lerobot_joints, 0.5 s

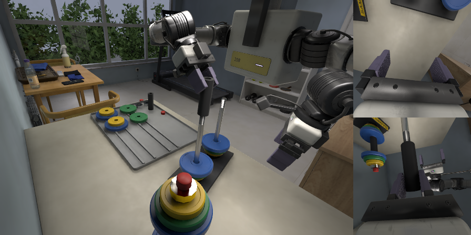R joints 90 4 -84 81 107 -55 -26, 501 202 337, -10 70 -71, -99 -15 0, 31. L joints 65 86 -71 126 91 -72 -26, 383 379 207, 10 -24 -97, -91 -42 0, 94. Torso joints 381. Base. Camera 799 540 479, -47 -74 -48, -86 51 6
{"right_j1.pos": 90.2, "right_j2.pos": 3.7, "right_j3.pos": -83.6, "right_j4.pos": 80.8, "right_j5.pos": 107.4, "right_j6.pos": -54.7, "right_j7.pos": -26.4, "right_grip.pos": 33, "left_j1.pos": 64.5, "left_j2.pos": 85.6, "left_j3.pos": -71.4, "left_j4.pos": 125.9, "left_j5.pos": 91.3, "left_j6.pos": -72.2, "left_j7.pos": -26.3, "left_grip.pos": 100, "t1.pos": 380.7, "forward.pos": 0.0, "left.pos": 0.0, "turn_left.pos": 0.0}

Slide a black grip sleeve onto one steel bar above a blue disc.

{"right_j1.pos": 89.5, "right_j2.pos": 3.8, "right_j3.pos": -83.8, "right_j4.pos": 81.0, "right_j5.pos": 106.8, "right_j6.pos": -54.3, "right_j7.pos": -26.5, "right_grip.pos": 0, "left_j1.pos": 64.5, "left_j2.pos": 85.6, "left_j3.pos": -71.4, "left_j4.pos": 125.9, "left_j5.pos": 91.3, "left_j6.pos": -72.2, "left_j7.pos": -26.3, "left_grip.pos": 100, "t1.pos": 380.8, "forward.pos": 0.0, "left.pos": 0.0, "turn_left.pos": 0.0}
